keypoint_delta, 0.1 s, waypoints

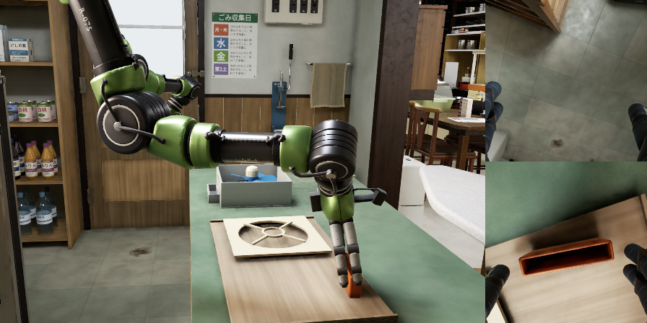R 193 368 761, 19 98 0, -8 2 -100, 119, tips 0 -69 145, 12 67 146, -12 68 147. L -269 359 1703, 0 100 0, -93 0 -37, 126, tips 0 75 145, 12 -74 147, -12 -74 147. Base. Camera 427, 0 24 97, 100 -2 0

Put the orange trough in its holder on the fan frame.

R500511500503499504497499495t500499500i500500500m500501500 L500501501499499499499499499 B499500500
